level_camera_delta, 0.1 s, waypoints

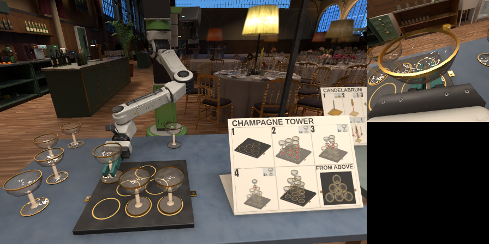R -257 397 511, -3 34 -94, -100 0 3, 15. Base. Camera 487, 0 38 92, 100 1 0

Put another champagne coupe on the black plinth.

R509501469500490500485 B500501500
